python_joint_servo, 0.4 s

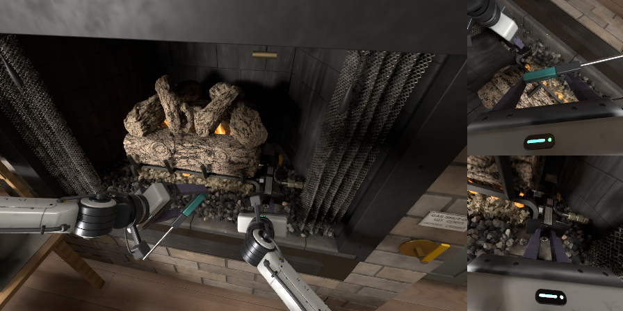R joints 19 -2 -43 76 -42 -57 -120, 611 -57 580, 86 -14 -49, -9 -99 11, 25. L joints 86 59 -122 117 8 -27 -35, 525 172 674, 66 -41 -63, -25 67 -70, 105. Torso joints 190. Base. Head 6 40. Camera 155 8 1168, 76 7 -64, 10 -100 0
right.servo_j([0.326, -0.027, -0.749, 1.318, -0.733, -0.992, -2.094])
right.gripper.move(0.025)
left.servo_j([1.501, 1.032, -2.124, 2.036, 0.146, -0.480, -0.619])
left.gripper.move(0.105)
torso.move(0.190)
base.move(0.000, 0.000, 0.000)
head.move(0.097, 0.699)

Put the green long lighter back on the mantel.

right.servo_j([0.395, -0.100, -0.826, 1.165, -0.844, -1.124, -2.183])
right.gripper.move(0.000)
left.servo_j([1.502, 1.032, -2.124, 2.036, 0.147, -0.479, -0.619])
left.gripper.move(0.103)
